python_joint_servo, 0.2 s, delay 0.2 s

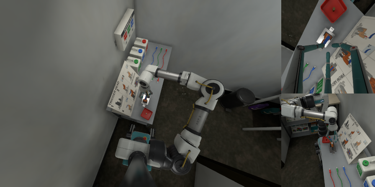R joints 119 19 -110 101 -72 74 166, 463 43 125, 0 -1 -100, 0 100 -1, 31, tips 0 -23 200, 19 11 200, -19 11 200. Torso joints 250. Camera 147 7 988, 35 8 -93, 20 -98 0
arm.servo_j([2.083, 0.326, -1.928, 1.763, -1.253, 1.298, 2.902])
arm.gripper.move(0.031)
arm.move_thumb(0.000, -0.023, 0.200)
arm.move_index(0.019, 0.011, 0.200)
arm.move_middle(-0.019, 0.011, 0.200)
torso.move(0.250)

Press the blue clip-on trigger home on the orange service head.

arm.servo_j([2.088, 0.329, -1.923, 1.763, -1.247, 1.303, 2.898])
arm.gripper.move(0.030)
arm.move_thumb(0.000, -0.021, 0.199)
arm.move_middle(-0.019, 0.011, 0.199)
